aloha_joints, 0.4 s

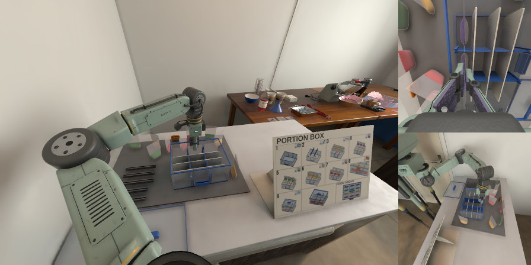R joints -32 105 83 101 -107 -94 29, 690 -170 104, 0 0 -100, -99 16 0, 2. Torso joints 618. Base. Camera 238 -29 542, 75 -27 -60, -34 -94 0
[-0.564, 1.841, 1.449, 1.763, -1.862, -1.638, 0.511, 0.01, 0.618, 0.000, 0.000, 0.000]

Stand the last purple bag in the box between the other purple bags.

[-0.554, 1.840, 1.448, 1.756, -1.862, -1.640, 0.506, 0.00, 0.618, 0.000, 0.000, 0.000]
